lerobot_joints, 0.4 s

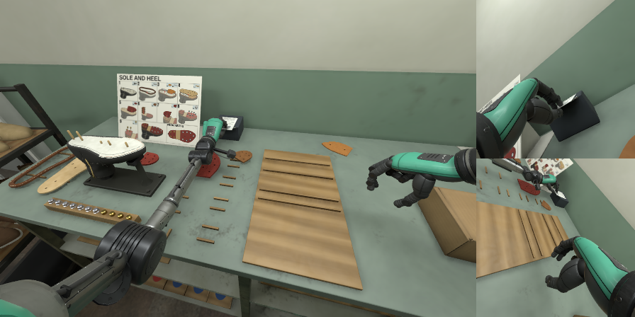R joints 49 74 -37 116 88 -58 -10, 493 -241 132, 7 6 -100, 72 69 9, 42, tips 15 19 124, 24 75 125, 6 75 126, -10 40 66, -22 39 59. L joints 48 9 -8 51 20 7 -8, 806 250 80, 86 0 -51, -51 0 -86, 1, tips 15 -38 125, 24 -54 126, 6 -54 126, -10 -40 66, -21 -39 60. Torso joints 227. Base. Head 13 31. Camera 151 20 469, 75 20 -63, 23 -97 -3
{"right_j1.pos": 49.1, "right_j2.pos": 73.9, "right_j3.pos": -36.7, "right_j4.pos": 115.8, "right_j5.pos": 87.6, "right_j6.pos": -58.4, "right_j7.pos": -9.7, "right_grip.pos": 43, "right_thumb_x.pos": 14.8, "right_thumb_y.pos": 18.6, "right_thumb_z.pos": 124.3, "right_index_x.pos": 23.8, "right_index_y.pos": 75.2, "right_index_z.pos": 125.5, "right_middle_x.pos": 6.1, "right_middle_y.pos": 75.4, "right_middle_z.pos": 125.6, "right_ring_x.pos": -10.1, "right_ring_y.pos": 40.0, "right_ring_z.pos": 65.7, "right_little_x.pos": -21.5, "right_little_y.pos": 39.4, "right_little_z.pos": 59.2, "left_j1.pos": 47.8, "left_j2.pos": 9.0, "left_j3.pos": -8.3, "left_j4.pos": 51.0, "left_j5.pos": 20.0, "left_j6.pos": 6.5, "left_j7.pos": -7.7, "left_grip.pos": 1, "left_thumb_x.pos": 15.0, "left_thumb_y.pos": -37.7, "left_thumb_z.pos": 125.0, "left_index_x.pos": 23.9, "left_index_y.pos": -53.9, "left_index_z.pos": 125.5, "left_middle_x.pos": 6.3, "left_middle_y.pos": -54.3, "left_middle_z.pos": 125.8, "left_ring_x.pos": -9.9, "left_ring_y.pos": -39.9, "left_ring_z.pos": 65.9, "left_little_x.pos": -21.1, "left_little_y.pos": -38.8, "left_little_z.pos": 59.9, "t1.pos": 227.2, "forward.pos": 0.0, "left.pos": 0.0, "turn_left.pos": 0.0, "pan.pos": 13.2, "tilt.pos": 31.0}

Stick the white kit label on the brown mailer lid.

{"right_j1.pos": 49.2, "right_j2.pos": 73.8, "right_j3.pos": -36.8, "right_j4.pos": 115.6, "right_j5.pos": 87.5, "right_j6.pos": -58.5, "right_j7.pos": -9.7, "right_grip.pos": 44, "right_thumb_x.pos": 14.7, "right_thumb_y.pos": 19.3, "right_thumb_z.pos": 124.4, "right_index_x.pos": 23.8, "right_index_y.pos": 75.7, "right_index_z.pos": 125.5, "right_middle_x.pos": 6.1, "right_middle_y.pos": 76.0, "right_middle_z.pos": 125.9, "right_ring_x.pos": -10.2, "right_ring_y.pos": 40.0, "right_ring_z.pos": 64.9, "right_little_x.pos": -21.4, "right_little_y.pos": 39.1, "right_little_z.pos": 58.7, "left_j1.pos": 48.2, "left_j2.pos": 9.1, "left_j3.pos": -8.6, "left_j4.pos": 50.3, "left_j5.pos": 20.1, "left_j6.pos": 6.7, "left_j7.pos": -7.5, "left_grip.pos": 0, "left_thumb_x.pos": 16.0, "left_thumb_y.pos": -49.7, "left_thumb_z.pos": 121.0, "left_index_x.pos": 21.8, "left_index_y.pos": -46.9, "left_index_z.pos": 123.5, "left_middle_x.pos": 5.4, "left_middle_y.pos": -46.9, "left_middle_z.pos": 121.7, "left_ring_x.pos": -9.8, "left_ring_y.pos": -39.8, "left_ring_z.pos": 60.6, "left_little_x.pos": -20.1, "left_little_y.pos": -39.9, "left_little_z.pos": 54.6, "t1.pos": 227.1, "forward.pos": 0.1, "left.pos": 0.2, "turn_left.pos": 0.0, "pan.pos": 13.2, "tilt.pos": 31.0}
